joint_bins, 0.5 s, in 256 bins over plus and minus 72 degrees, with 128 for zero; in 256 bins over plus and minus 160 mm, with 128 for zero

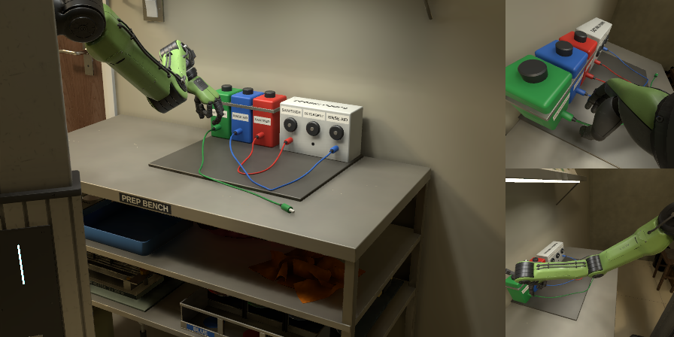R joints 29 36 72 -108 122, 491 -536 97, 28 -8 -96, -72 -68 -15, 36, tips 15 21 124, 24 72 125, 6 73 125, -10 40 66. Torso joints 735. Base. Camera -1429 -131 654, 90 -26 -35, -27 -96 0

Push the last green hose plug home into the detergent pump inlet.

151 120 99 124 151 95 128 128 128 128 128 128 128 128 128 128 128 128 128 128 128 128
